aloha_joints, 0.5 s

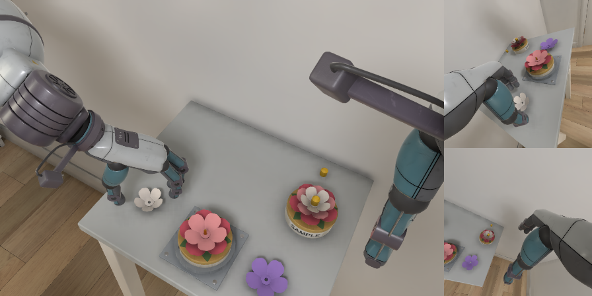R joints 43 108 20 121 98 -72 38, 592 -413 1141, 0 0 -100, 100 0 0, 119, tips 21 -14 152, 30 130 154, 6 130 155. L joints 134 38 -102 136 54 -64 71, 548 -51 847, 0 -1 -100, -79 61 0, 79, tips 21 -8 153, 30 -107 155, 6 -108 155. Torso joints 283. Camera 310 -382 1459, 52 36 -77, 61 -79 4
[2.339, 0.657, -1.772, 2.379, 0.950, -1.124, 1.244, 0.67, 0.021, -0.008, 0.153, 0.030, -0.107, 0.155, 0.006, -0.108, 0.155, 0.743, 1.883, 0.352, 2.112, 1.705, -1.264, 0.655, 1.00, 0.021, -0.014, 0.152, 0.030, 0.130, 0.154, 0.006, 0.130, 0.155, 0.283]

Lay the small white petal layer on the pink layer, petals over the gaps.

[2.301, 0.655, -1.790, 2.376, 0.890, -1.127, 1.251, 0.57, 0.021, -0.014, 0.153, 0.030, -0.101, 0.155, 0.006, -0.101, 0.155, 0.744, 1.882, 0.352, 2.112, 1.705, -1.265, 0.655, 1.00, 0.021, -0.014, 0.152, 0.030, 0.130, 0.154, 0.006, 0.130, 0.155, 0.283]
